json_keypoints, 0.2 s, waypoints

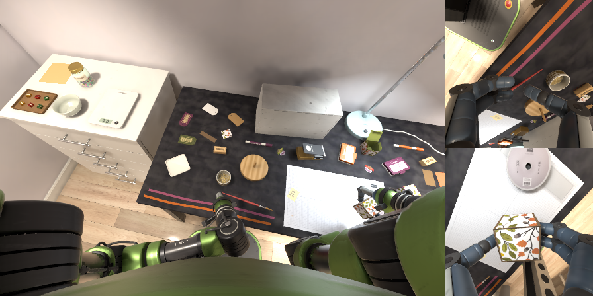R 243 -527 128, 2 -3 -100, -89 -46 0, 50, tips 0 -34 133, 12 34 134, -12 34 134. L 247 -21 98, 22 -11 -97, 87 46 14, 14, tips 0 16 129, 12 -15 131, -12 -15 130. Base. Head 0 62. Camera 96 -1 875, 47 0 -88, 0 -100 0
{"right": {"points": [240.5, -522.8, 247.9, 274.2, -510.4, 128.2, 211.9, -542.6, 127.8], "thumb": [0.0, -33.6, 132.9], "index": [11.5, 33.7, 134.0], "middle": [-11.5, 33.6, 134.0]}, "left": {"points": [221.2, -7.9, 214.2, 262.0, -13.2, 100.3, 232.6, -28.8, 95.4], "thumb": [0.0, 15.7, 129.1], "index": [11.5, -14.9, 130.9], "middle": [-11.5, -15.2, 130.5]}, "base": [0.0, 0.0, 0.000], "head": [-0.001, 1.081]}

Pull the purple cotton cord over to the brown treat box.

{"right": {"points": [241.1, -522.5, 270.2, 268.3, -513.6, 150.4, 219.2, -539.0, 150.1], "thumb": [0.0, -30.6, 132.1], "index": [11.5, 30.5, 133.5], "middle": [-11.5, 30.4, 133.4]}, "left": {"points": [220.8, -7.6, 235.9, 261.6, -13.0, 121.9, 232.4, -28.5, 117.1], "thumb": [0.0, 15.9, 129.2], "index": [11.5, -14.9, 131.0], "middle": [-11.5, -15.1, 130.8]}, "base": [-0.1, 0.1, 0.000]}
